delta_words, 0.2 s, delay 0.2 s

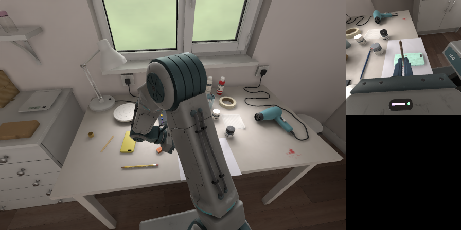R 63 564 424, 86 50 9, 10 0 -99, 5. Base. Head -11 42. Camera 1421, 0 67 74, 100 0 0

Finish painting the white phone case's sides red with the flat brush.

R right 2 near 13 tipaway 0 close 5 B500500500
